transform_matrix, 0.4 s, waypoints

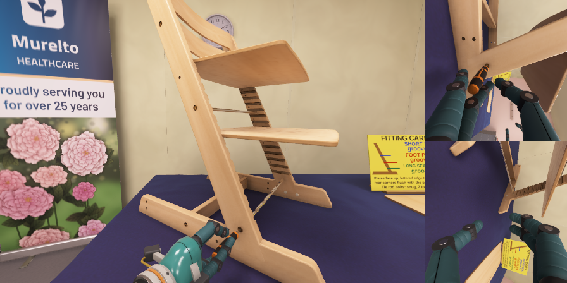R 484 -388 222, 83 25 -49, 47 15 87, 46, tips 0 -32 145, 12 31 147, -12 32 146. L 527 19 127, 86 -50 -10, 8 -5 100, 24, tips 0 6 147, 12 -59 154, -12 -11 155. Base. Head 5 7. Camera 199 8 363, 99 9 -13, 9 -100 0
right matrix: -0.295 0.470 0.832 0.484 0.955 0.152 0.253 -0.388 -0.008 0.869 -0.494 0.222; gripper: 0.046; thumb: 0.000 -0.032 0.145; index: 0.012 0.031 0.147; middle: -0.012 0.032 0.146
left matrix: 0.505 0.079 0.860 0.527 0.863 -0.053 -0.502 0.019 0.005 0.995 -0.095 0.127; gripper: 0.024; thumb: 0.000 0.006 0.147; index: 0.012 -0.059 0.154; middle: -0.012 -0.011 0.155
base: 0.000 0.000 0.000
head: 0.094 0.127

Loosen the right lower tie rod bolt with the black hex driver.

right matrix: -0.295 0.471 0.831 0.485 0.955 0.152 0.253 -0.388 -0.008 0.869 -0.495 0.222; middle: -0.012 0.031 0.146
left matrix: 0.504 0.082 0.860 0.520 0.864 -0.049 -0.501 0.024 0.001 0.995 -0.096 0.123; gripper: 0.034; thumb: 0.000 0.006 0.148; index: 0.012 -0.073 0.149; middle: -0.012 -0.022 0.153
head: 0.092 0.127
